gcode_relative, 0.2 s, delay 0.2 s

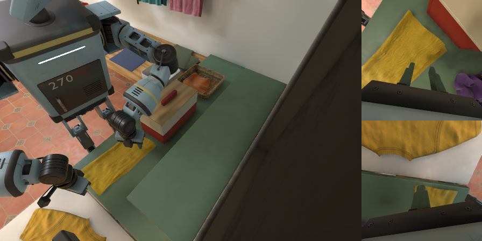R 446 -228 88, 1 0 -100, -87 -50 -1, 0. L 411 45 80, -7 10 -99, 79 61 1, 37. Base. Camera 872 -122 817, -44 45 -78, 70 71 1

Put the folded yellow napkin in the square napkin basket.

T1 G91 G1 X1.1 Y-9.2 Z9.5 A-0.8 B-1.0 C4.4 S0.0
T2 G91 G1 X-5.6 Y-10.2 Z1.4 A-0.4 B-0.6 C7.1 S49.4
